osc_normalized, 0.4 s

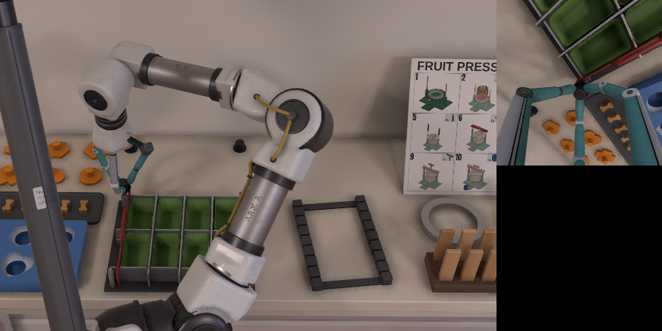R 574 -176 913, 17 -6 -98, -12 99 -9, 15, tips 0 -13 198, 12 8 199, -13 8 198. Base. Camera -563 -7 1980, 69 -27 -67, -34 -94 3

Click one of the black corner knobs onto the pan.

[0.002, -0.004, -0.014, 0.000, 0.000, 0.000, 0.85, 0.000, 0.000, 0.000, 0.000, 0.000, 0.000, 0.000, 0.000, 0.000, 0.000, 0.000, 0.000]
